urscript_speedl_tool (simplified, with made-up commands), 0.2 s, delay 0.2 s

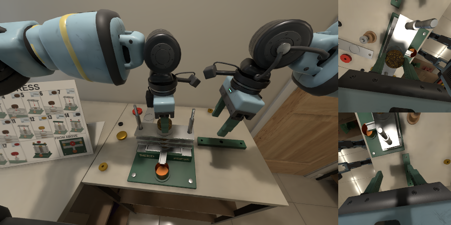R 150 249 232, -17 99 2, 9 0 100, 68. L -15 269 249, 0 100 0, 7 0 -100, 46. Base. Head 5 42. Camera 450, 0 67 74, 100 0 0

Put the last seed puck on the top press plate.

right: speedl(in_tool([0.000, 0.000, 0.000, 0.00, 0.00, 0.00]), a=5)
right: rq_move(96)
left: speedl(in_tool([0.000, 0.002, 0.009, 0.00, 0.00, 0.00]), a=5)
left: rq_move(153)
set_base([0.000, 0.000, 0.00])
set_head([0.00, 0.00])
